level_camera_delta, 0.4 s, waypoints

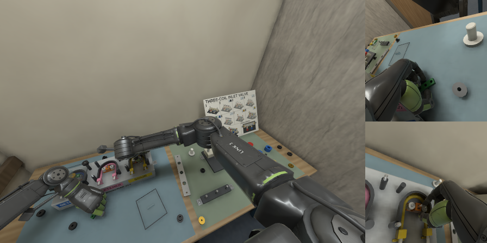R -215 531 382, 0 100 0, 0 0 100, 8, tips 15 30 125, 16 61 125, 6 45 62, -10 43 56, -22 42 50. L -357 615 172, 0 100 -1, -95 0 30, 12, tips 17 -27 107, 17 -66 108, 6 -43 74, -10 -40 66, -21 -39 59. Base. Camera 1454, 0 61 79, 100 0 0

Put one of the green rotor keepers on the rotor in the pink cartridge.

R541459498500511500505t500498500i499506500m500498507r500498507l501498506 L501504501500500500490t501495500i501509500m500500499r500500500l500500499 B500500500
